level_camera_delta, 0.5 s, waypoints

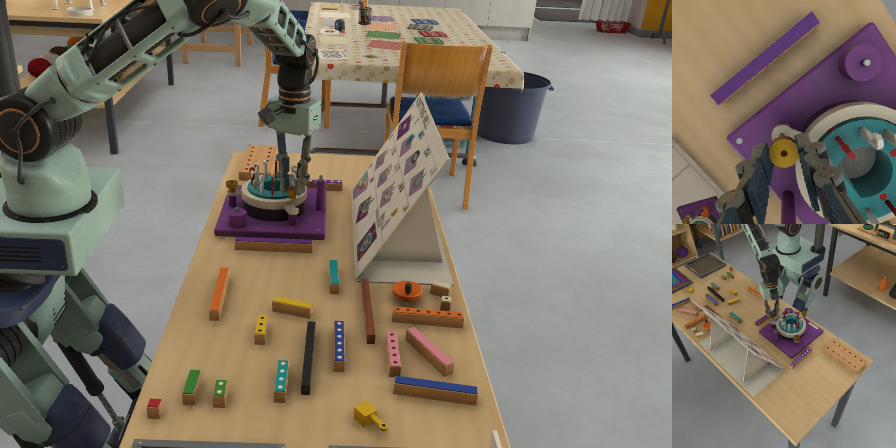R -68 568 1282, -1 100 -1, -92 0 40, 25. Base. Camera 686, 2 46 89, 100 -4 0

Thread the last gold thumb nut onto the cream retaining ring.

R500510501501492500492 B500500500
